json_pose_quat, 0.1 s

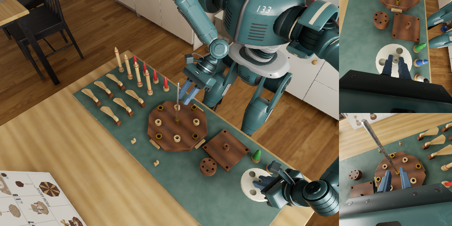R 447 10 152, 70 -9 -71, -12 -99 1, 24. L 484 373 90, -9 -61 -79, -99 14 1, 17. Base. Camera 864 421 833, -39 -46 -79, -72 69 -5
{"right": {"position": [0.447, 0.010, 0.152], "rotation": [0.028, 0.922, -0.053, 0.381], "gripper": 0.024}, "left": {"position": [0.484, 0.373, 0.090], "rotation": [0.248, 0.621, -0.713, 0.212], "gripper": 0.017}, "base": [0.000, 0.000, 0.000]}

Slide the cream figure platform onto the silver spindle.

{"right": {"position": [0.428, 0.003, 0.170], "rotation": [-0.004, 0.925, 0.019, 0.379]}, "left": {"position": [0.484, 0.331, 0.130], "rotation": [0.239, 0.656, -0.680, 0.223], "gripper": 0.000}}
